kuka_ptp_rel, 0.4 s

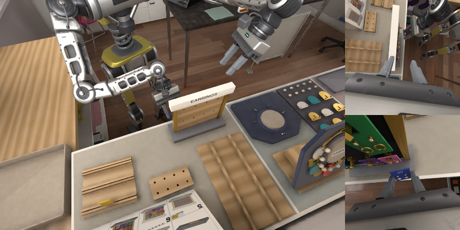R joints 40 22 -63 105 17 -94 78, 468 -79 894, 50 -7 -86, -25 -97 -6, 42. L joints 91 9 -67 30 101 -106 -92, 569 86 1125, -24 -44 -87, -88 48 0, 45. Torso joints 481. Base. Camera 786 -333 1491, -43 34 -83, 65 76 -3

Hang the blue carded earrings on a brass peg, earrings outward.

R: PTP_REL {A1 7.53, A2 -20.10, A3 0.17, A4 -24.42, A5 -0.08, A6 -2.64, A7 0.44}
R: GRIP(39.5)
L: PTP_REL {A1 -0.02, A2 0.01, A3 0.00, A4 0.09, A5 0.00, A6 0.02, A7 0.07}
